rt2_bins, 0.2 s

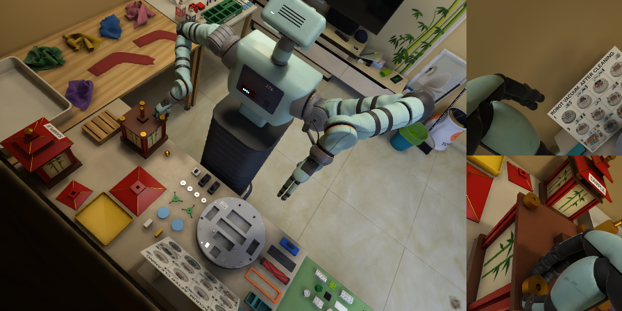R 221 -349 195, 0 1 -100, 87 -49 0, 18, tips 13 23 105, 20 53 105, 6 54 105. L 363 292 641, 1 0 -100, -100 -1 -1, 81, tips 13 10 103, 18 -89 104, 3 -90 105. Base. Camera 816 235 1320, -51 -15 -85, -59 77 22

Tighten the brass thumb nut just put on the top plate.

0 128 128 128 128 128 135 197 126 120 130 129 131 128 128 132 129 128 128 128 128 128 128 0 128 128 128 128 128 128 128 128 128 128 128 128
